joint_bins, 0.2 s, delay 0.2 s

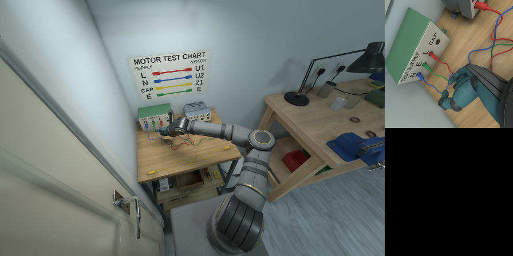R joints 49 84 86 109 79 -44 -17, 557 195 99, 37 88 -28, 32 -41 -86, 10, tips 15 23 90, 14 55 91, 5 37 62. Torso joints 573. Base. Head -14 48. Camera 16 139 694, 65 -17 -74, -25 -97 0

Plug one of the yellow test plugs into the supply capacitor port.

134 122 121 146 104 134 109 32 128 128 128 128 128 128 128 128 128 128 128 128 128 128 128
